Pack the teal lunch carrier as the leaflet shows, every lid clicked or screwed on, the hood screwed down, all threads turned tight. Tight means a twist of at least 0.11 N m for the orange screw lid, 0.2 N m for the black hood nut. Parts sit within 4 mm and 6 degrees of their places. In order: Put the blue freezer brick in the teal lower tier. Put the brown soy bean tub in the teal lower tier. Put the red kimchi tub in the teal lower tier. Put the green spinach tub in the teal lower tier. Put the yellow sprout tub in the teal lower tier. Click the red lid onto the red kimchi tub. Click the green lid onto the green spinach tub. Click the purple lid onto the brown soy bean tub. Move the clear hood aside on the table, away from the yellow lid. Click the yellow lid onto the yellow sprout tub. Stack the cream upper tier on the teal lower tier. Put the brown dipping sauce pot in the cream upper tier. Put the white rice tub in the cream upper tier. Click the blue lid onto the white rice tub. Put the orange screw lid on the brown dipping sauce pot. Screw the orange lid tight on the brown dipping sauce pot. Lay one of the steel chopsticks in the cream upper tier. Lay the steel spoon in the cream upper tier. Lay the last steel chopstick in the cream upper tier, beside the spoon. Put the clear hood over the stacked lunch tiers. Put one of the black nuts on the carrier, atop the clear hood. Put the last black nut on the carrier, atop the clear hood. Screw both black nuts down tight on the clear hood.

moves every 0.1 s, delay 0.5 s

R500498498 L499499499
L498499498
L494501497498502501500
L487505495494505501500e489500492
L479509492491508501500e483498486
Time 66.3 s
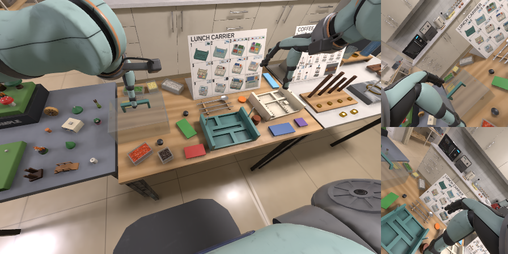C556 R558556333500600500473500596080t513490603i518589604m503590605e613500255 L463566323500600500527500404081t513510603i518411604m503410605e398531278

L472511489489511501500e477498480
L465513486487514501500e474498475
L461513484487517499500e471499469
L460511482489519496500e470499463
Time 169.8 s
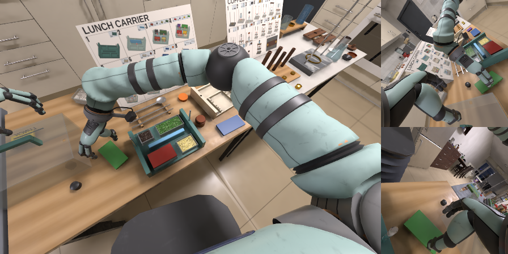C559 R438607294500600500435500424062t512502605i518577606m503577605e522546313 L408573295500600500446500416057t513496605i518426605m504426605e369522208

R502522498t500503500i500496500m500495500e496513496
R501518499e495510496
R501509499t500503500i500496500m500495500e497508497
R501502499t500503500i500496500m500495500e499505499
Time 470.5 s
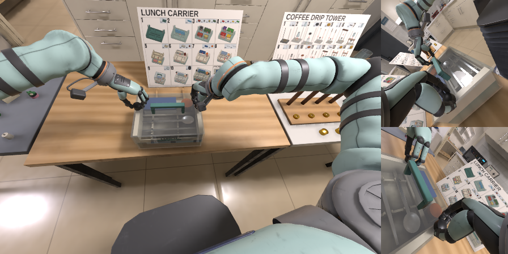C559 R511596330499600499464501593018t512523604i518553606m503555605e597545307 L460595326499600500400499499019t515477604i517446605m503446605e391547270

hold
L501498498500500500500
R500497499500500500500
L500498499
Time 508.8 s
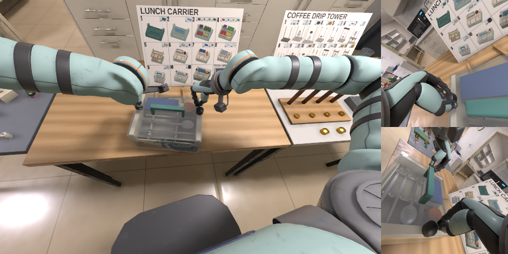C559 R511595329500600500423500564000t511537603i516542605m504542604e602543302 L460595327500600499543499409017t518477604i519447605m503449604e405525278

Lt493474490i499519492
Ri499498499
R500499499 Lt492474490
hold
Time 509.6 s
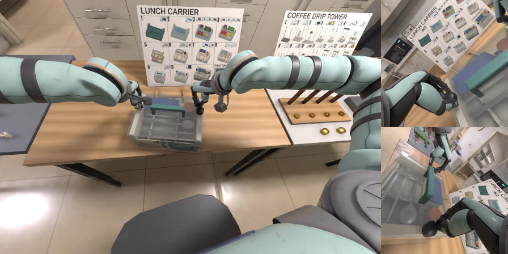C559 R512595329500600500423500564000t512535604i518542605m503543605e603543302 L460595327500600499507499400017t519477604i520447605m503450604e397530273

R500485498t500487501i501514502m500514501 Lt500501500i501499500
R499490499t501481500i500520500m500518500 Lt500501500i500499500m500498500
Rt500483500i500520500m500515500 Lt499502500i500498500m500498500
Rt500490500i499510499 Lt499504500i500495500m500494500
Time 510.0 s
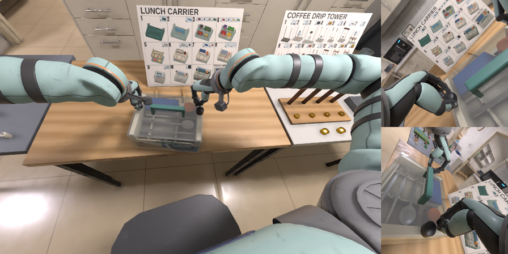C559 R512593329500600500423500564000t512535604i518542605m503543605e603542302 L460595327500600499507499400017t518478605i519447605m503449605e397530273

Rt500496500 Lt496506499i499493500m500492500
Ri500500499 Lt495503499i498495500m500493500
Lt496501500
Lt497499500
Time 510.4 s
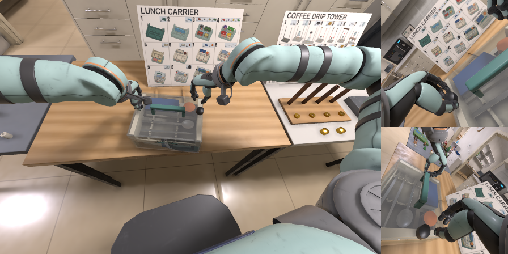C559 R512589329500600500423500564023t512522604i518557606m503558605e603539302 L460595327500600499507499400022t519480605i520444605m503447605e397530273

hold
hold
hold
Lm500499500
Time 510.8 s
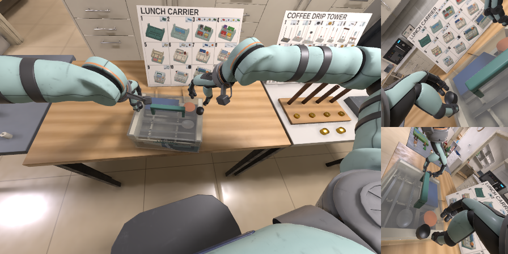C559 R512589329500600500423500564035t512515604i518563606m503563606e603539302 L460595327500600499507499400033t515485604i519438605m503439605e396530273

L500500499
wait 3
R500498494500504500500 L502498499501502499500
R501498490500508500500 L504498499501503499500
R502499486500512500500
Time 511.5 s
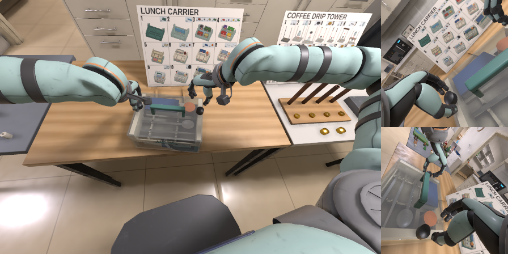C559 R512589329500600500423500564036t512515604i518564605m503563606e603539302 L460595327500600499507499400033t513484604i518438605m503438605e397530273

R502500485500514500500 L501499498500501500500
R500504489500510500500 L500499498
R500509494500505500500
R500512497
R500512498
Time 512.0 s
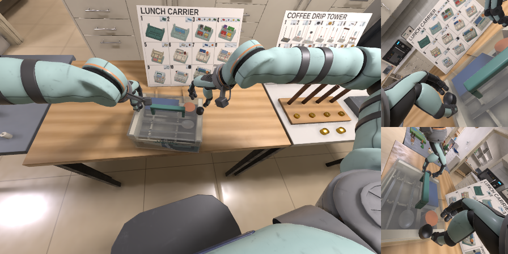C559 R512589327500600500427500569036t512515604i518564605m503563606e603539302 L461595328500600500504500400033t513484604i518438605m503438605e396531273

R500507499
hold
hold
Rt500503500i500497500m500497500 Lt500497500i500503500m500502500
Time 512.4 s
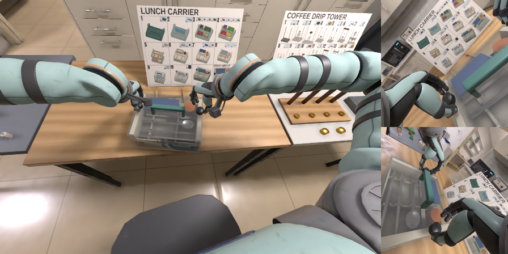C559 R512591323500600500439500579036t512515604i518564605m503563606e602540303 L462595327500600500503500400033t513484604i518438605m503438605e396531273

Rt500505500i500495500m500494500 Lt500495500i500505500m500504500
Ri500495500 Li500505500
Rt500504500i500495500m500494500 Lt500496500i500505500m500504500
Rt500504500i500495500m500494500 Lt500501500i500505500m500504500
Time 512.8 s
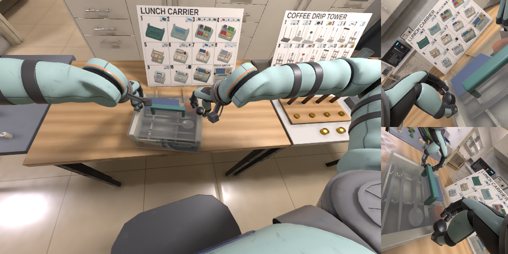C559 R512595323500600500439500579036t512515604i518564605m503563606e601543303 L461595327500600500503500400033t513484604i518438605m503438605e396531273

Ri500495500m500494500 Li500505500m500504500
Rt500499500i500495500m500494500 Li500505500m500504500
Rt500501500i500499500m501498499 Li499500500m500504500
Rt501508498i499497498m501497498 Lm500502500
Rt501515496i499493497m501496497 Lt500494499i500505498
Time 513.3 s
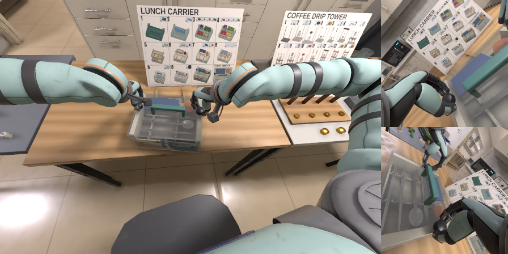C559 R512595323500600500439500579025t513520604i518558605m503557606e601543303 L461595327500600500503500400025t513480604i518443605m503442605e396531273

Rt501518495i499491497m500494497 Lt501489498i500509498m500502499
Rt501514496i500492498m500494498 Lt500493499i500507499m500501499
Rt500511498i500494499m500495499 Lt500492498i499507498m500503498
Lt500491498i499508497
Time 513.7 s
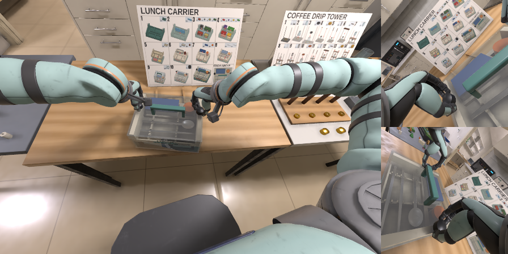C559 R512595323500600500439500579022t513520605i518554606m503553606e601543303 L462595327500600500503500400023t513481604i518446606m503446605e397531273

Rm500495498 Lt500490498
Rt500511497 Lt500489497i500509497m501504499
Lt501487497i500510497
Lt501486496i499511496m501505498
Lm500505498
Lt501483495i499513495m500506498
Lt502476491i499517493m500508497
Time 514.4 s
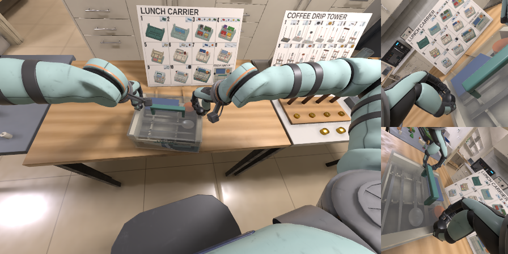C559 R512595323500600500439500579019t513522604i518554605m503554606e601543303 L462595327500600500503500400019t513478604i518448605m503446605e396531273

L499498499500501500500t502475491i499518493
L499498499501506500500t502474490i499519492m501510496
L499498498501511500500
Rt500512497i499493498 L499498498500513500500
Rt500511497i500494498 L500498498500514500500
L500498498500514500500
L500498498500514500500t497474490
L501497498500514500500
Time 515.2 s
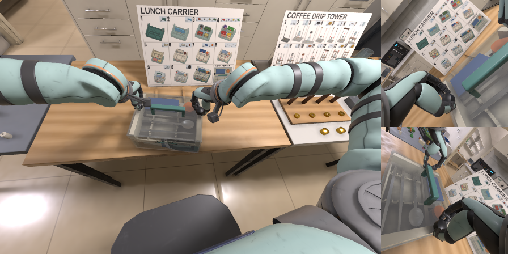C559 R512595323500600500439500579019t513522604i518554605m503554606e601543303 L462595327500600500500500400017t514477604i518449605m503447605e396531273

L500498498500514500500
L500498498500515499500e496500496
L500497498500514499500
L500498499500508500500t495475490m500508497
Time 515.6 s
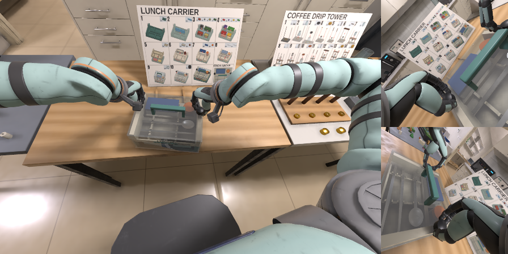C559 R513595323500600500439500579019t513522604i518553605m503554605e602543303 L462595327500600500480500402016t517477604i519449605m504448604e392533270

hold
hold
L500498498500506500500
L500498498500511500500t493475490
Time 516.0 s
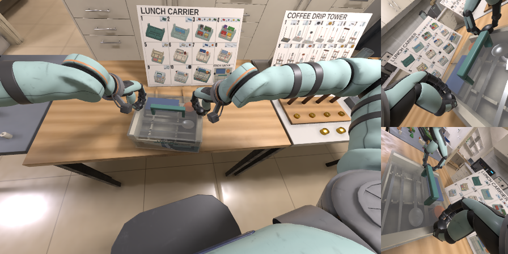C559 R513595323500600500439500579019t513522604i518553605m503554605e602543303 L462595327500600500460500409016t518477604i519449605m504448604e390533268

L500498498500512500500
L499498499501511500500i497516493m502510496
Rt499512497i499493498 L498498500501511500500
Rt500514496i499492498m501494498 L498497500500512500500
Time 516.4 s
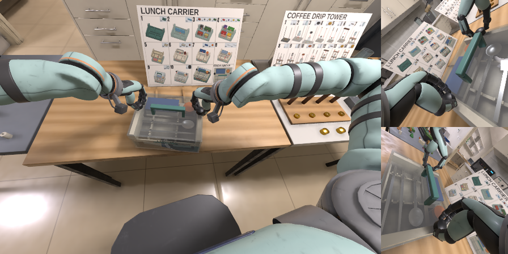C559 R512595323500600500439500579019t513522604i518553605m503554605e601543303 L462595327500600500454500411015t518476604i519449605m503448605e389533268

Rt500515495i499491497m501493497 L497498500500512500500
L496498500500511500500t494477491i502517493
Rt499514496
Ri499490497 L497497500500502500500
